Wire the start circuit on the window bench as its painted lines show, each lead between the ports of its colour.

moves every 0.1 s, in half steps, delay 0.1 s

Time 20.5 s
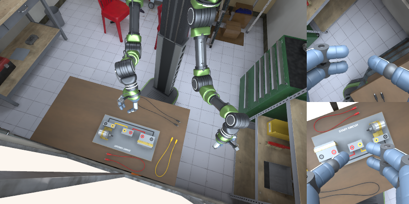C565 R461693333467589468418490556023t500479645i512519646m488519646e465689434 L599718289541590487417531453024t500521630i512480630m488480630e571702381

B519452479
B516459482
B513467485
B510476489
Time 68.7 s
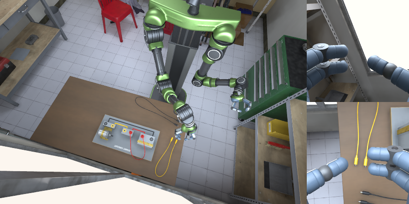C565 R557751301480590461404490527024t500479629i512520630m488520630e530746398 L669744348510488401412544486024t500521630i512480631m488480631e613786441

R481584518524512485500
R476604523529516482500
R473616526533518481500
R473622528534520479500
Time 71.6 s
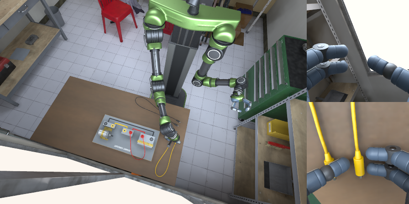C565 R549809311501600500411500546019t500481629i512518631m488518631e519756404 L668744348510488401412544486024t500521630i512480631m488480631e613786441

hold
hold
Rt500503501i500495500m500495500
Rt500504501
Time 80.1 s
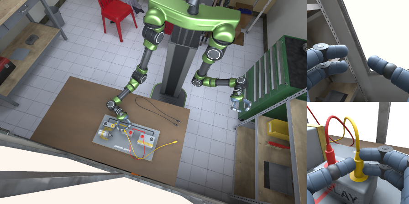C565 R457790324522500403403493478004t500489628i512510630m488512631e482777440 L668744348510488401412545486024t500521629i512480631m488480631e613786441

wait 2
Rt500510494i500491495m500490494
Rt500503498i500498498m500496497
Rt500495501i500505500m500504499
Rt500492501i500508500m500506499
R502498500t500491502i500508501m500506500
Rt500495501i500505500
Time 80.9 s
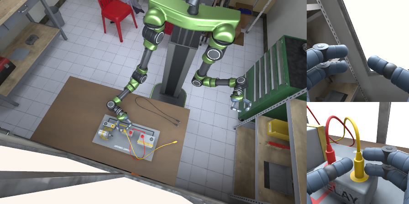C565 R457790324522500403403493478018t500482629i512517630m488517630e482777440 L668744348510488401412545486024t500521629i512480631m488480631e613786441

Ri500501500m500501500
hold
R498498508
R498496518
R494490532500504502500
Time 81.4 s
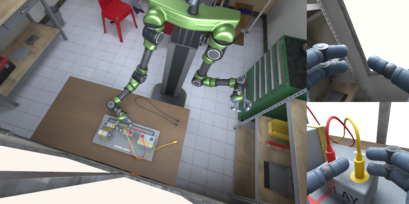C565 R457790324522500403403493478021t500480629i512518630m488518630e483777441 L668744348510488401412545486024t500521629i512480631m488480631e613786441

R491482547499508504500
R490468549505514503500
R494454542519520498500
R500442527529524492500t500498500i500502500m500502500
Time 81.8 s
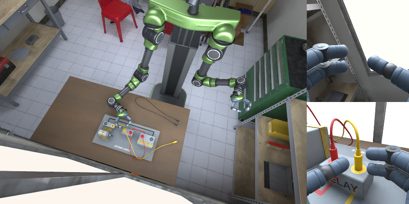C565 R455786332517503401402492483021t500480629i512518630m488518630e488781449 L668744348510488401412545486024t500521630i512480631m488480631e613786441

R502434517534528486500
R514436510533528481500t500499500
R529440507534526477500
R544454504535522474500
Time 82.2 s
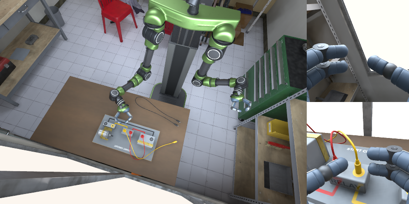C565 R456776334501523403400502499024t500479630i512520631m488520630e493783453 L668744348510488401412545486024t500521630i512480631m488480631e613786441

R555470503536522470500
R563484503539522466500
R565490501539522466500
R565490501539522466500
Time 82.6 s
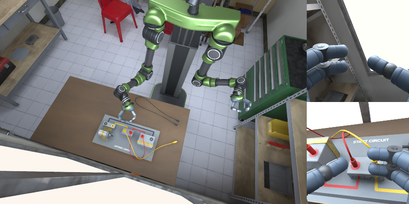C565 R466771335494546411403519516024t500479630i512520631m488520630e496783453 L668744348510488401412545486024t500521630i512480631m488480631e613786441

R564488501537524466500
R564486501535526465500
R562484500533528465500
R558484500528526468500
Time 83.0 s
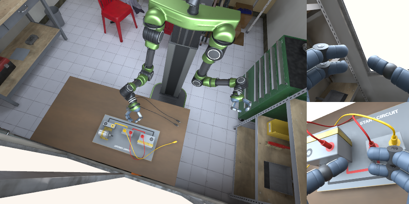C565 R478769335494566425413533536024t500479630i512520631m488520630e498783449 L668744348510488401412545486024t500521630i512480631m488480631e613786441

R551484500521520472500
R539488501515514481500
hold
R508496502
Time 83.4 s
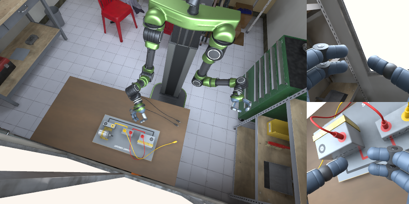C565 R486767335496576435424540551024t500479630i512520631m488520630e499782446 L668744348510488401412544486024t500521630i512480631m488480631e613786441

hold
R500498502
hold
hold
B500501501
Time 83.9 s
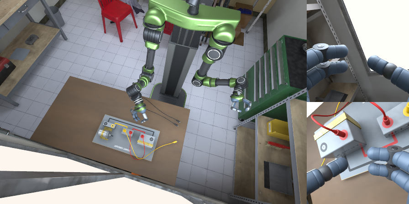C565 R487767335496577436424540552024t500479630i512520631m488520630e499782446 L668744348510488401412545486024t500521630i512480631m488480631e613786441

B501508507
B502522519
B503537533
B504548544
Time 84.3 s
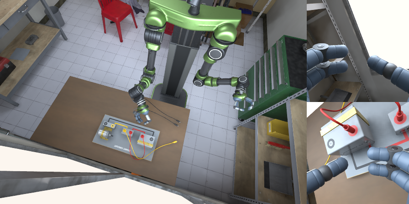C565 R500768328500576435422541547024t500479630i512520631m488520630e509782439 L681743351515488402413545481024t500521630i512480631m488480631e623786441

B504554549
B504555550
B504551546
B503541538
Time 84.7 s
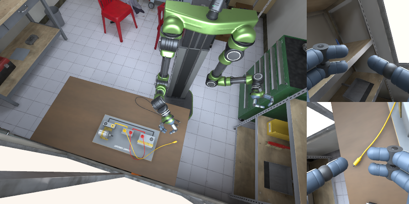C565 R547767312509577436415539536024t500479630i512520631m488520630e536782423 L723744361529489405416544469024t500521630i512480631m488480631e649786442

B502528526
B501513513
hold
hold
